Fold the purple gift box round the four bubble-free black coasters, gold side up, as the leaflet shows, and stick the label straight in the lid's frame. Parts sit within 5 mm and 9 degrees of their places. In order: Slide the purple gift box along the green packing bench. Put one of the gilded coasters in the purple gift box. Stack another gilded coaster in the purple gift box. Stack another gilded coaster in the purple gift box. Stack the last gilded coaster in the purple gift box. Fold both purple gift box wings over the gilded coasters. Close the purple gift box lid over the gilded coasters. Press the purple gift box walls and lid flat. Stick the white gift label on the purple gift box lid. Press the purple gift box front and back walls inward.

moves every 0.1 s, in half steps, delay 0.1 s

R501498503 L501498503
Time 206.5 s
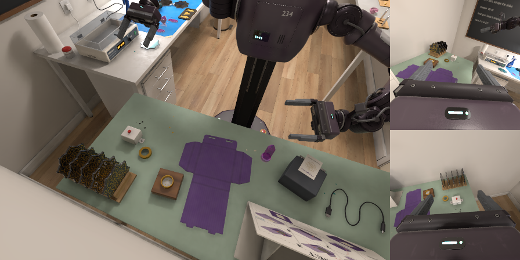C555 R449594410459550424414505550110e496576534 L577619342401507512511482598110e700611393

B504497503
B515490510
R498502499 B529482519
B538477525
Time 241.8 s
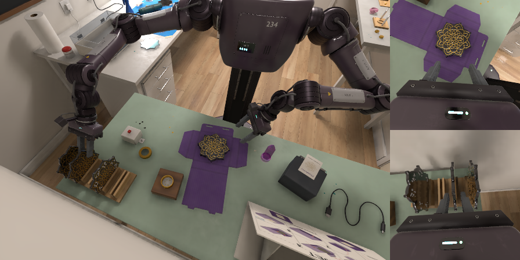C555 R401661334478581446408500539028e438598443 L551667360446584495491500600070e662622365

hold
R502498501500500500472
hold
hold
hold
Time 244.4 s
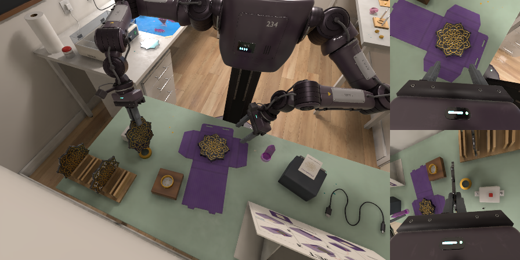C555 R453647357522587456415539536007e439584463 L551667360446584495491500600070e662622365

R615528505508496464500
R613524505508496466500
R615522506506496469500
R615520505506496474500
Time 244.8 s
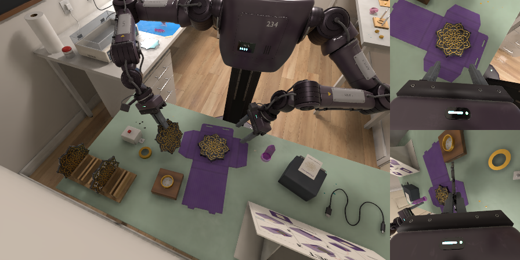C555 R479653358546581463427558536007e438588458 L551667360446584495491500600070e661622365

R612518503504498478500
R605516504503498479500
R596512504504498482500e500528471
R581508503503498484500
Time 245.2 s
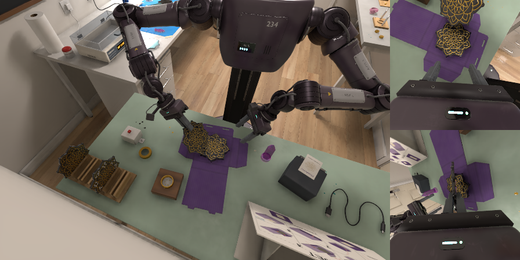C555 R503658359561573468438569538007e438595453 L551667360446584495491500600070e661622365

R565506503502498487500
R546506502502498492500
R530502503501500494500
R514500502
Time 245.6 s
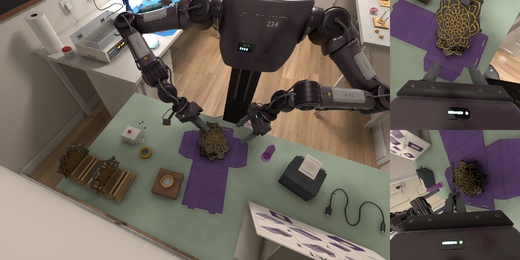C555 R517660360568567471444573538007e439600448 L551667360446584495491500600070e661622365

hold
hold
hold
hold
R502510501
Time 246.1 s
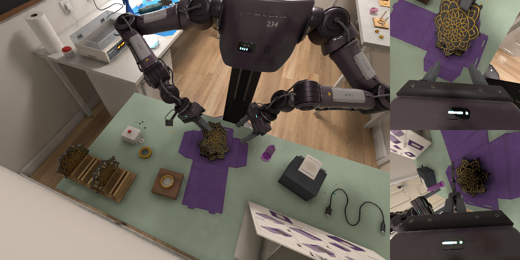C555 R519660360569566470445574539007e439601447 L551667360446584495491500600070e661622365

R502520501
R502522501499500497500
R500518500501500498521
hold
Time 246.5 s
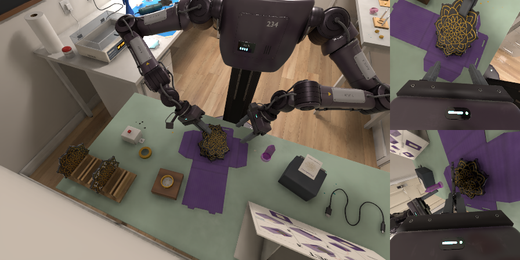C555 R519665360569566470446574539007e439602447 L551667360446584495491500600070e661622365

hold
hold
hold
hold
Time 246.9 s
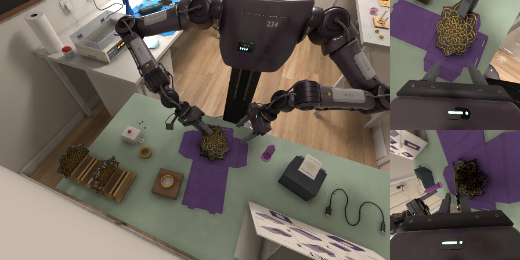C555 R519665359569566471446574539027e439603446 L551667360446584495491500600070e661622365

R499502502
R494516508
R487532514
R484540515
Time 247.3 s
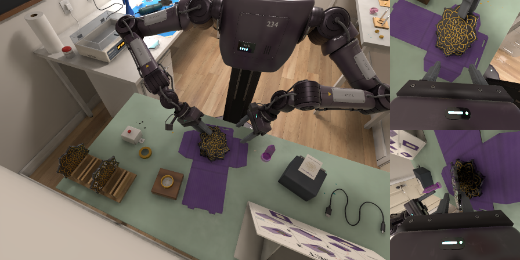C555 R518668360569566471446574539028e439603447 L551667360446584495491500600070e661622365

R485540513
R486538511497502501500
R487534514496504503500
R483522516493510505500
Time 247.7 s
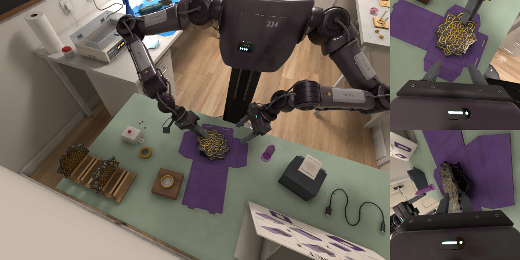C555 R514677363569566469446574539028e439603449 L551667360446584495491500600070e661622365

R479510516489514508500
R481502517489514508500
R488500512490512506500
R502500501
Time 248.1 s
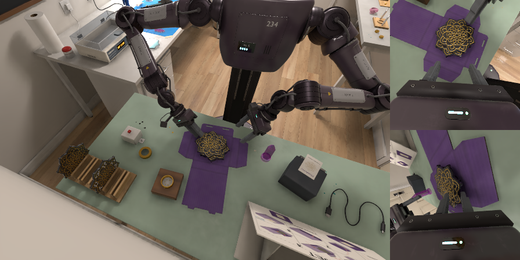C555 R510679366562567459445574539028e439598455 L551667360446584495491500600070e661622365

R515500492
R519498487
R519498487
R519498489
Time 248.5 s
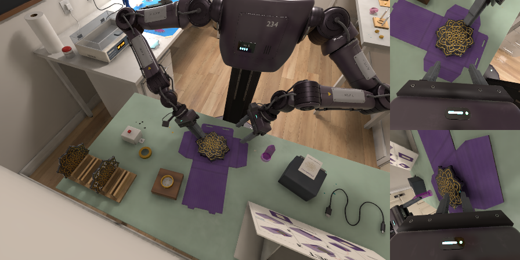C555 R512680364561567457446574539028e439599455 L551667359446584495491500600070e661622365

R515496492
R504482500
R494468508
R493458510
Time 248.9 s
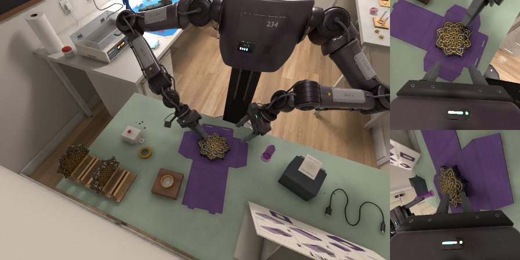C555 R514677363561567457446574539028e439601454 L551667360446584495491500600070e661622365

R497456505
R501466503
R501478503
R501488503
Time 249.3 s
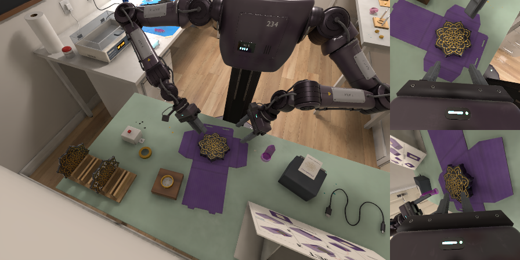C555 R513669364561567457446574539028e439595456 L551667360446584495491500600070e661622365

hold
hold
R479488499500498504500
R455474496502498510500
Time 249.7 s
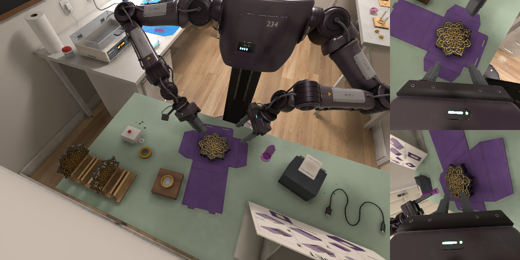C555 R513668364561567457445574539028e439594457 L551667360446584495491500600070e661622365

R434462495503496512500
R420456495504494515500
R411452495503494517500
R410454494502494519500
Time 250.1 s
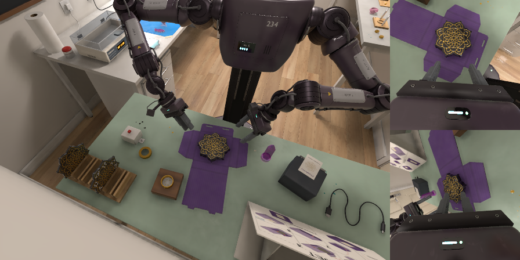C555 R496660362554574460437567538028e439589460 L551667360446584495491500600070e661622365

R406456492502494519500
R404460492501496521500
R402468491499500524500
R401472490496502527500
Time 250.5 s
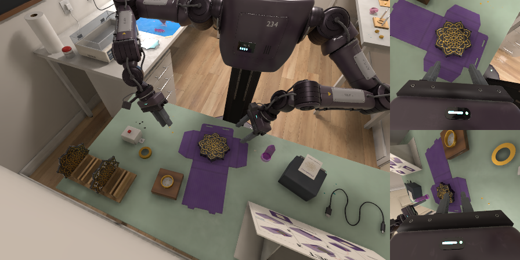C555 R475651360544582462426557536028e439586461 L551667360446584495491500600070e661622365

R400474492493502528500
R397478493492504530500
R396478490494504531500
R394478489494504531500
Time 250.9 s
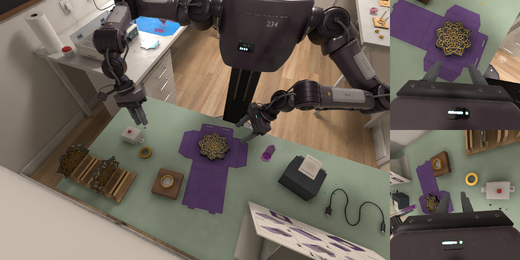C555 R452645358525587457416542536028e439585462 L551667360446584495491500600070e661622365

R397480488493504528500
R396480490493504528500
R396478490492504530500
R397480488492504530500
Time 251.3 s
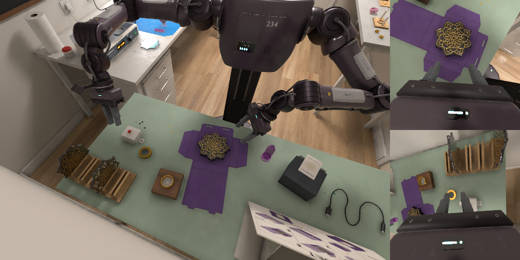C555 R428641355505588452410525536028e439586460 L551667360446584495491500600070e662622365

R400492485493504528500
R407506482495502524500
R418522476497502521500
R430530475496502518500
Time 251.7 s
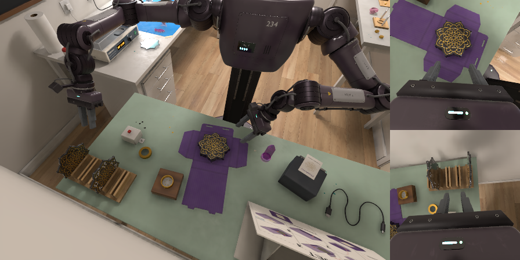C555 R406641351488585449408509537028e438588457 L551667360446584495491500600070e662622365

R444530478496502513500e497514474
R457524484497502512500
R470514488
R483512494500502504500
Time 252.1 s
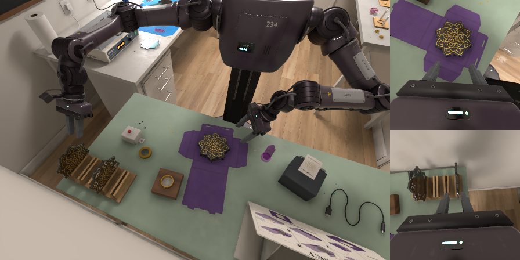C555 R394647346479582447408501538028e438592451 L551667360446584495491500600070e662622365

R495504497498502504500
R500500500
hold
hold
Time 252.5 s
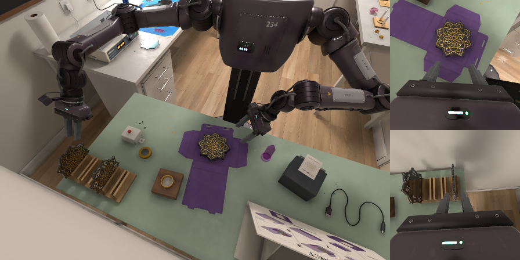C555 R392649345478582447408500539028e438593450 L551667360446584495491500600070e662622365

hold
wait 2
R506496501
hold
hold
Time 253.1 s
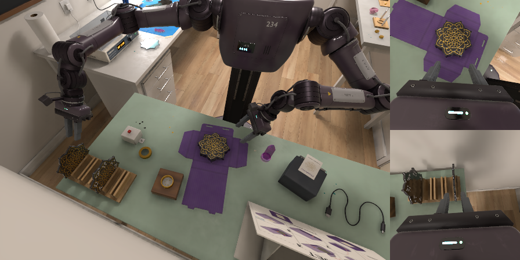C555 R392649345478582447408500539028e438593450 L551667360446584495491500600070e662622365

hold
R498518490
R496540480
R495548478
R494544480
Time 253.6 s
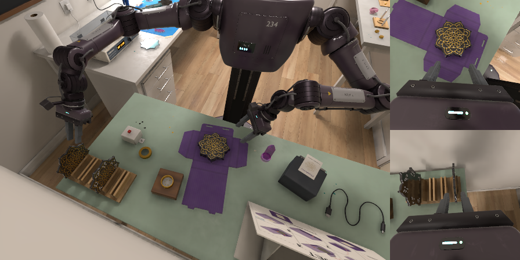C555 R391653342478582447408500539028e438595448 L551667360446584495491500600070e662622365

R496532485
R500520491
R502506496
hold
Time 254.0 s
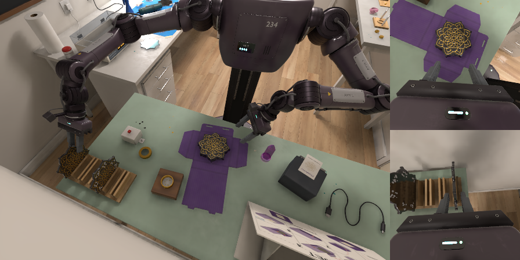C555 R390661339478582447408500539028e439599443 L551667360446584495491500600070e662622365

hold
R502498501500500500472
hold
hold
hold
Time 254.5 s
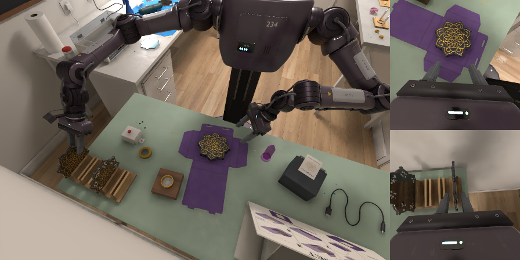C555 R390662338478582447408500539024e439599442 L551667360446584495491500600070e662622365

hold
hold
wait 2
R504472502
R504444502500498500500
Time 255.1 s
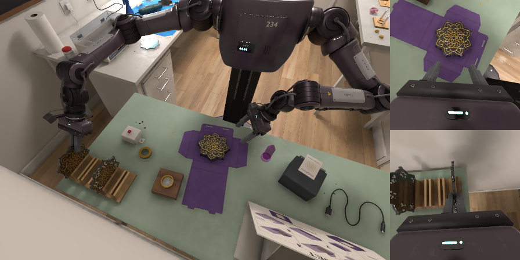C555 R390662338478582447408500539007e439599442 L551667360446584495491500600070e662622365

R504422502
R509418504
R526428515500500496500
R546446529502498492500
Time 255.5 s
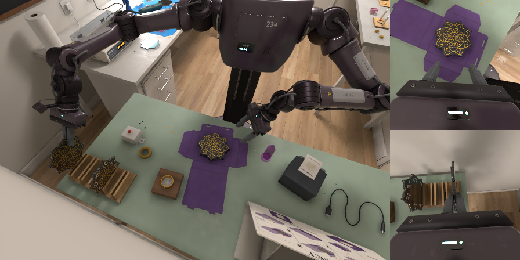C555 R390647339478582447408500538007e438595443 L551667360446584495491500600070e662622365

R567464546503498490500
R585480554502498486500
R597490551503498479500
R602498542504498478500
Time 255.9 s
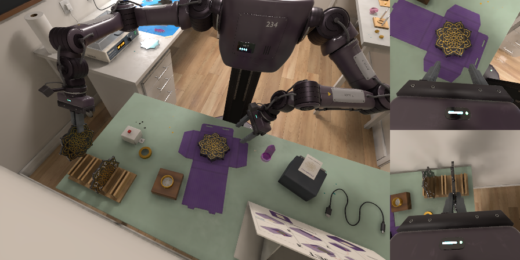C555 R404639347485584448407507537007e438590453 L551667360446584495491500600070e662622365

R606508529506496474500
R610516520508496470500
R612520516508496470500
R612520516508496470500
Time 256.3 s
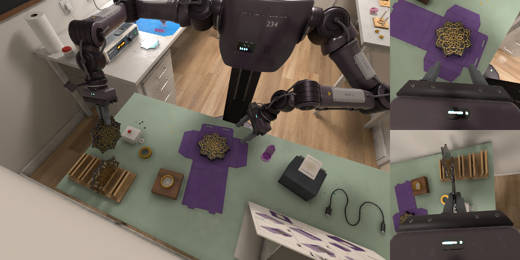C555 R426640354503588452410522536007e439586460 L551667360446584495491500600070e662622365

R615520515508496470500
R613518514506496469500
R613518514506496469500
R613520514506496469500
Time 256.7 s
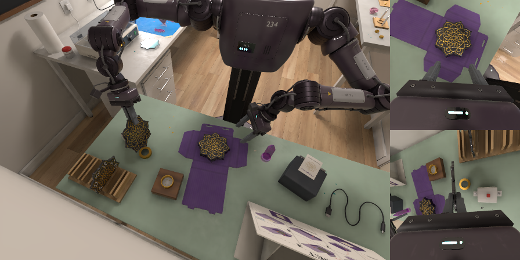C555 R451645357523587457415540536007e439585462 L551667360446584495491500600070e662622365

R612520512508496470500
R611518509507496472500
R612518507506496474500
R610518506505496476500
